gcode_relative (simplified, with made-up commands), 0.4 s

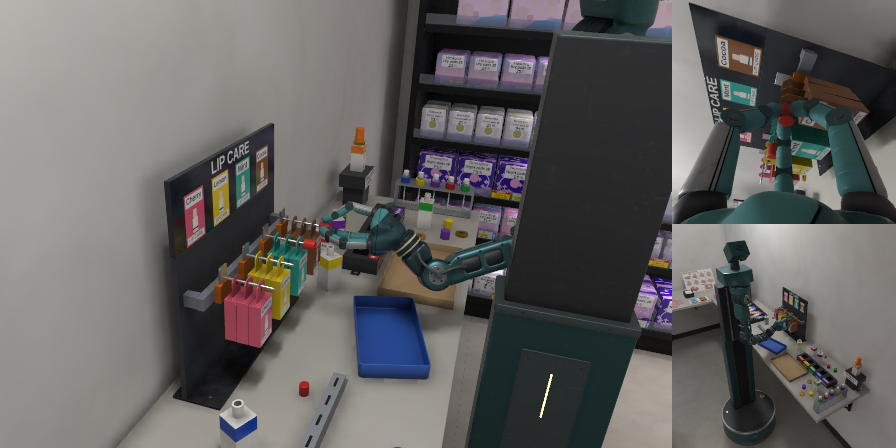R -37 466 234, -12 99 2, -26 -1 -97, 14, tips 0 -13 152, 15 9 152, -14 8 152. Base. Camera -1041 178 708, 88 24 -41, 28 -96 5

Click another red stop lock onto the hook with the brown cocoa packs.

G91 G1 X0.3 Y7.0 Z0.0 A0.0 B0.0 C0.0 S0.0
M100 (index) -1.1 -0.1 -0.7
